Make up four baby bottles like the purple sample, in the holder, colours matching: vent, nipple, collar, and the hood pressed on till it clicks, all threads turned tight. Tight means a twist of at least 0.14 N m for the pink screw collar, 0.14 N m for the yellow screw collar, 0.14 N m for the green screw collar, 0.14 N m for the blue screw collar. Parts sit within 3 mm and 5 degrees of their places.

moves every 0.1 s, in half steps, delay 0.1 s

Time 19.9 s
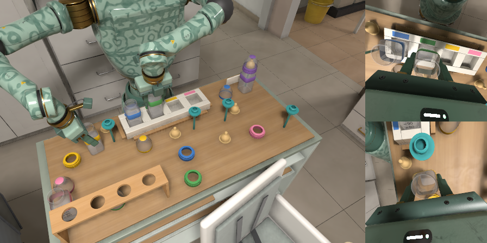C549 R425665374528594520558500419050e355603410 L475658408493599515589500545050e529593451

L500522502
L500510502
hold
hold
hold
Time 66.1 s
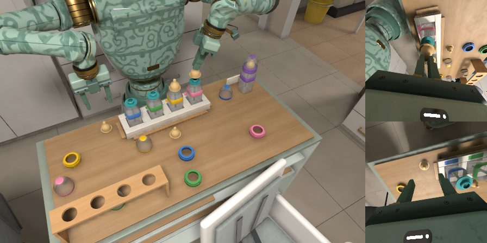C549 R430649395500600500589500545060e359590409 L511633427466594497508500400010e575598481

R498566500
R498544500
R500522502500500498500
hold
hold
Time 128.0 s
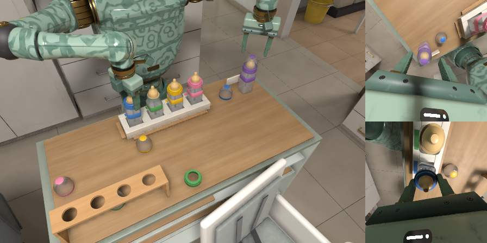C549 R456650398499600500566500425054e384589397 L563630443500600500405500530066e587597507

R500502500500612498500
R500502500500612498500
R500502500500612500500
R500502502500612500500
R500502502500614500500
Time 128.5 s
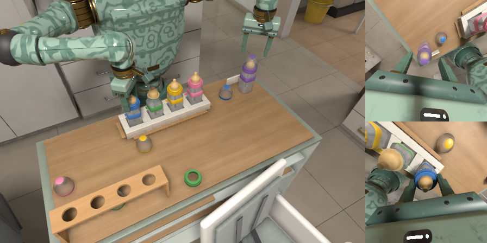C549 R456650398499600500467499406054e384594396 L563630443500600500405500530066e587597507

R500502502500614498500
R502502502500612498500
R502502500500612498500
R502502500500612498500
R502502500500612498500
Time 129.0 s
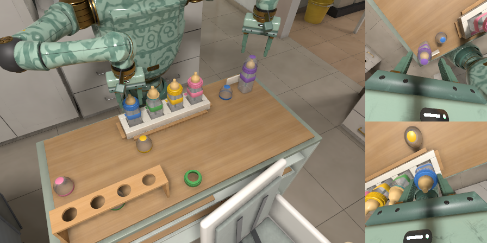C549 R456650399499600499401499483054e384599396 L563630443500600500405500530066e587597507

R502502500499612496500
R502502500499612496500
R502502500500612498500
R502500500498612498500
R502500500498614498500
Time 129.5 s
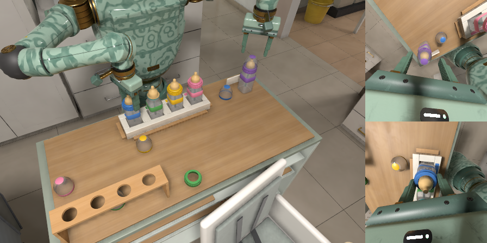C549 R456650399499600501437499578054e385605395 L563630443500600500405500530066e587597507

R502500500498612498500
R502500500498606498500
R502500500498580498500
R502500500498550498512
R500500500500524500500
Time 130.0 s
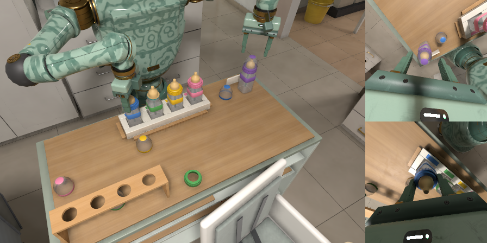C549 R456651399499600500528500596054e386611396 L564630443500600500405500530066e587597507

hold
hold
R500498500500494498500
R500498500500468498500
R498500500500436500500
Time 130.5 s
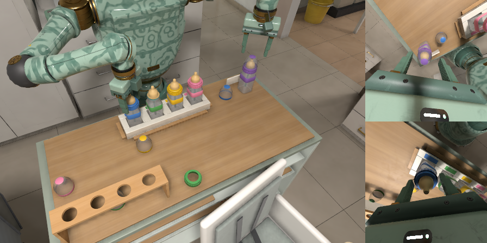C549 R457651399500600500536500593066e386612396 L564630443500600500405500530066e587597507

R498500502500412500500
R500498502500396500500
R500498502500390500500
R500500500500390500500
R498500500500390500500
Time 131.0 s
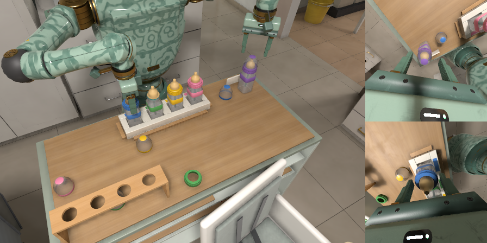C549 R457651399500600500456500590066e385607395 L564630443500600500405500530066e587597507

R498498500500388500500
R500498502500388500500
R500498502500394500500
R500500500500420500500
R498500500500452500485
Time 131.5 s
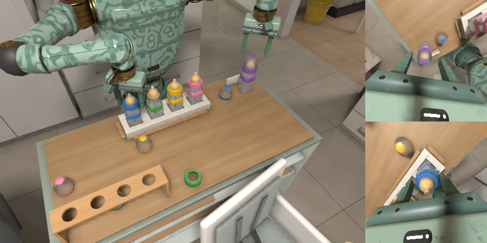C549 R457651399499600500400499508066e384601396 L564630443500600500405500530066e587597507

R498498500500478498500
hold
hold
R500498502500504500500
R500498502500526500496
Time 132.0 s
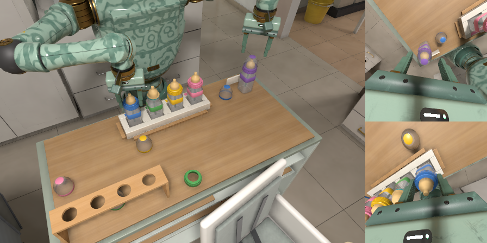C549 R456651398500600500401500486054e384600396 L564630443500600500405500530066e587597507

R500500502500552500500
R500500500500572500500
R500500500500584500500e500510500
R502498502500588498500
R502500502500586498500
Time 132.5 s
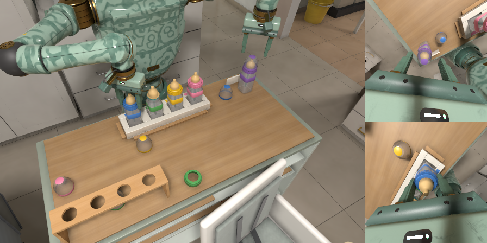C549 R456651398499600500407499536054e384602396 L564630443500600500405500530066e587597507

R502500502500580498500
R502500500500572500500
R502500500500564500500
R502500500500556498506
R500500498498544498504
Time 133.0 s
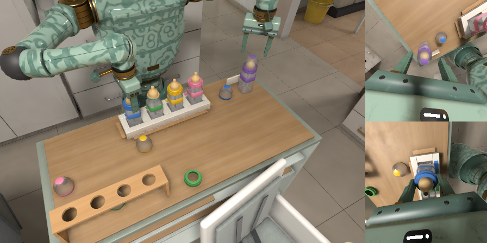C549 R456651399499600501451499587055e385606396 L564630443500600500405500530066e587597507

R500500498498530500500
R500500500500516500500
hold
hold
hold
hold
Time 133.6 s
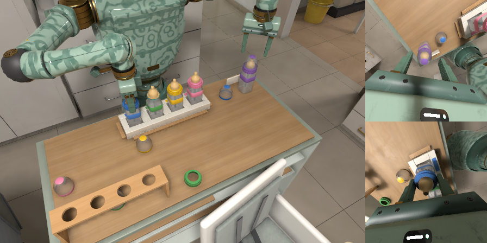C549 R456651399499600500473500596054e385607396 L563630443500600500405500530066e587597507

R502498500500488500500
R502498500500476500500
R500500500500480498500
R498500500498492498512
hold
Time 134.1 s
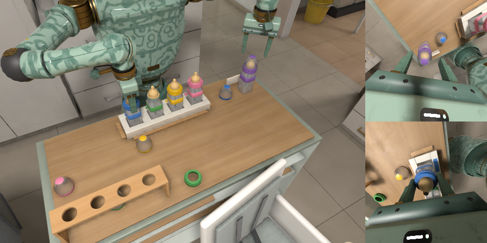C549 R456651399500600500461500592054e385607396 L564630443500600500405500530066e587597507

hold
hold
R500496502
R500482502
R500464500
R500436498500496500500
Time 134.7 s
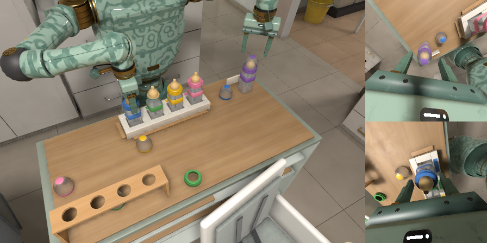C549 R456649399500600500461500592066e385606396 L564630443500600500405500530066e587597507

R501416496502488500500
R508428487500466500500
R513456476500446500503
R516486469500434500500
R515508467500430500500
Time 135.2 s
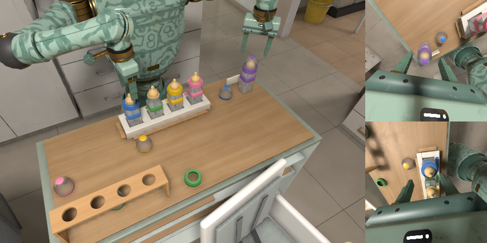C549 R458633395500600500440500580069e387594396 L564630443500600500405500530066e587597507

R515518467500430500500
R515522467500430500500
R518524469500430500500
R518524469498430498504
R515524467498430498500
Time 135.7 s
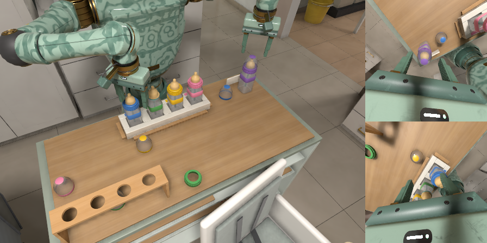C549 R463638386499600501404499527069e392592395 L564630443500600500405500530066e587597507

R515526467500430498500
R516538469500432498500
R514556472500438500500
R509570480498458500500
R505576489498478498500
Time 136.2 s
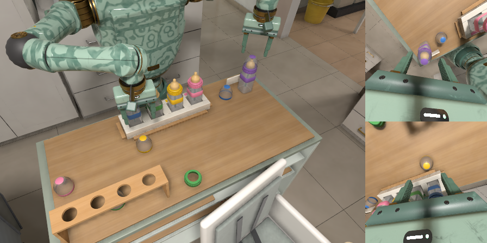C549 R467648377499600501407500464073e396595394 L564630443500600500405500530066e587597507

R502562498
R500542500500498500500
R500520502
hold
hold
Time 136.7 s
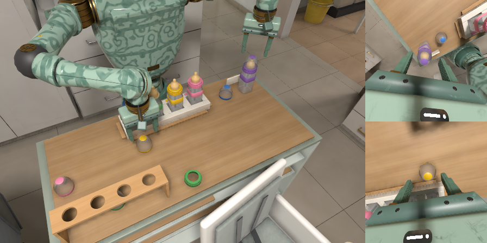C549 R468662376499600500411500454073e397602393 L564630443500600500405500530066e587597507

R498498500
hold
hold
hold
R498510500
R496522501
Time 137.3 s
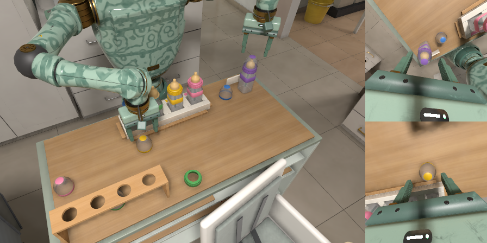C549 R467663376500600500411500454073e397602393 L564630443500600500405500530066e587597507

R494536499
R494546499
R496546501
R498542500
R500534500
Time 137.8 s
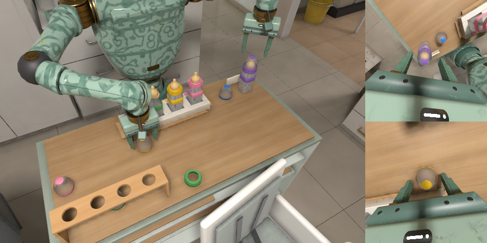C549 R466674376499600500411500454073e397608394 L564630443500600500405500530066e587597507

R500526500
hold
R500502502
hold
R500500500500500498476
hold
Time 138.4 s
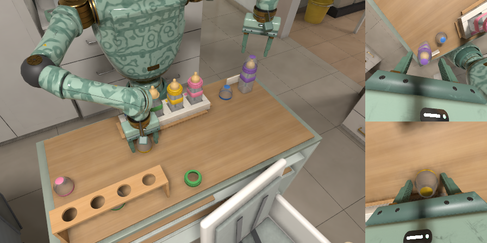C549 R466678376499600500411500454073e397611394 L564630443500600500405500530066e587597507

R498498502
R498498502
hold
R500498500500500500494
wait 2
R498484502
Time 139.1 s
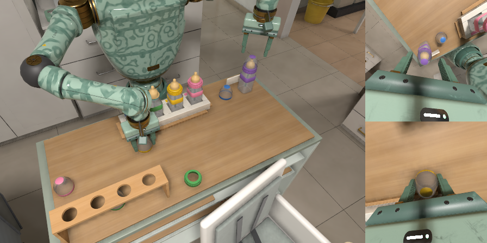C549 R466678376500600500411500454054e397611394 L564630443500600500405500530066e587597507

R498462502
R500428500
R500400502
R501384504
R503380510500500502500
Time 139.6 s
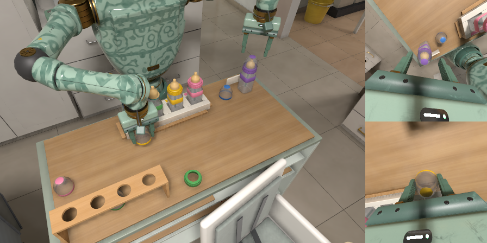C549 R466664376501600500411500454054e396603394 L564630443500600500405500530066e587597507

R519392534
R537410561
R551440586
R561462598
R564474604
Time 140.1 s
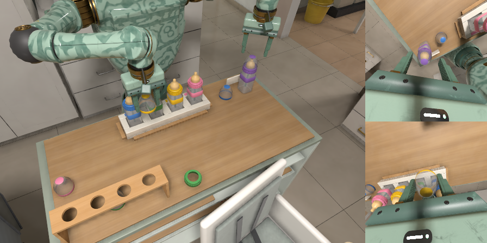C549 R474638388500600500411500454054e402589395 L564630443500600500405500530066e587597507

R564476604
R559480599
R551486588
R532502556
R514516524
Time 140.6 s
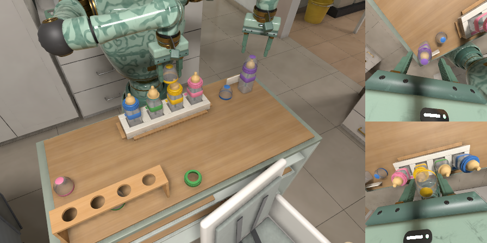C549 R491632414500600500411500455054e421586397 L564630443500600500405500530066e587597507

R503514506
hold
hold
hold
hold
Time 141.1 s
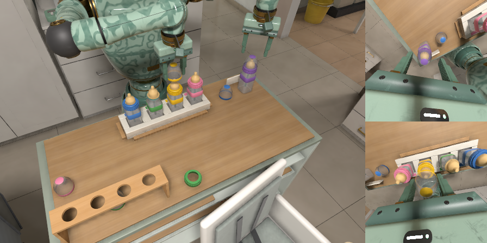C549 R493634417500600500411500454054e423587397 L564630443500600500405500530066e587597507

hold
hold
R500508502492500497500
R500522502483500492500
R498534502480500491500
R496542503482500490500
